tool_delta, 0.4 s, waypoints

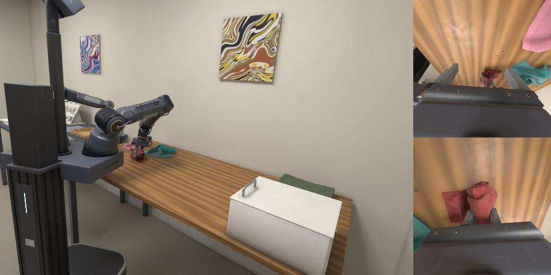R -440 515 1484, -19 95 -23, -60 -30 -75, 26. L -630 409 1589, 33 91 -27, 62 0 78, 110. Base. Camera 550, 2 23 97, 100 -8 0

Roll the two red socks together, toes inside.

R500489496470500500499 L500500500 B500500500
